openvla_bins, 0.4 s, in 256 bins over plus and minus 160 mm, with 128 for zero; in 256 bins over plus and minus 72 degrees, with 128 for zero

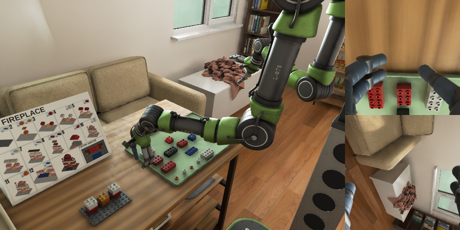R 361 -257 1453, -47 5 88, -30 -95 -10, 126, tips 0 -75 146, 12 74 147, -12 74 147. L -126 182 1035, -4 88 48, -69 -37 62, 43, tips 0 30 146, 12 -29 147, -12 -29 147. Base. Camera 751, 4 -87 -50

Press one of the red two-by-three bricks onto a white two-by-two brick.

128 128 128 128 128 128 255 128 128 128 128 128 128 128 128 128 165 115 174 128 130 129 85 128 128 128 128 128 128 128 128 128 128 128 128
